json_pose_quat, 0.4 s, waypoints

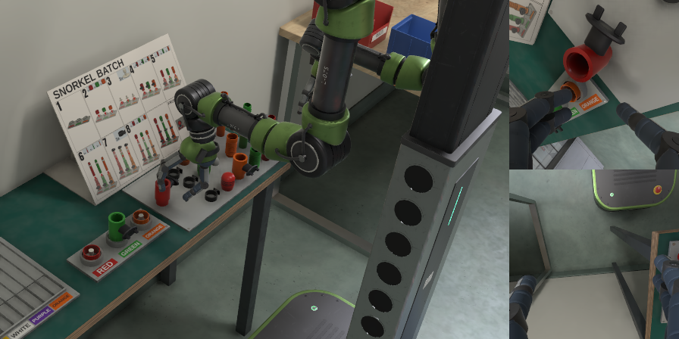R 334 -260 887, 0 0 -100, 0 100 0, 126, tips 0 -75 146, 12 74 147, -12 74 147. L 398 268 844, 18 48 -86, -69 -56 -45, 49, tips 0 34 146, 12 -32 147, -12 -32 147. Base. Camera -468 1309 1984, 42 -67 -62, -80 -60 10
{"right": {"position": [0.334, -0.260, 0.887], "rotation": [0.001, 0.000, -1.000, -0.002], "gripper": 0.126, "thumb": [0.000, -0.075, 0.146], "index": [0.012, 0.074, 0.147], "middle": [-0.012, 0.074, 0.147]}, "left": {"position": [0.398, 0.268, 0.844], "rotation": [0.264, -0.883, 0.388, 0.016], "gripper": 0.049, "thumb": [0.000, 0.034, 0.146], "index": [0.012, -0.032, 0.147], "middle": [-0.012, -0.032, 0.147]}, "base": [0.000, 0.000, 0.000]}

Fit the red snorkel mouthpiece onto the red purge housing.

{"left": {"position": [0.426, 0.256, 0.851], "rotation": [0.087, -0.982, 0.167, 0.008], "index": [0.012, -0.033, 0.147]}}
